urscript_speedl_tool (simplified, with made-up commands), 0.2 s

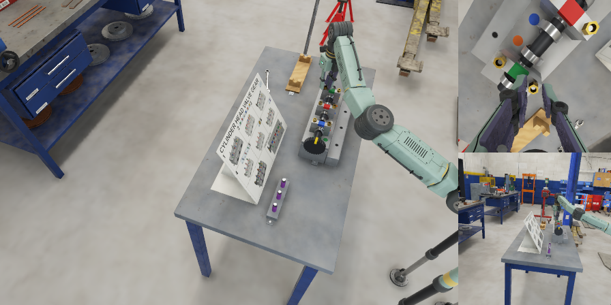R 381 928 1052, 0 100 0, -95 0 -32, 21. Base. Camera 1107, -2 80 60, 100 3 0

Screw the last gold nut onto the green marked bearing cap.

speedl(in_tool([0.000, 0.000, 0.000, 0.00, 0.00, -0.08]), a=5)
rq_move(207)
set_base([0.000, 0.000, 0.00])
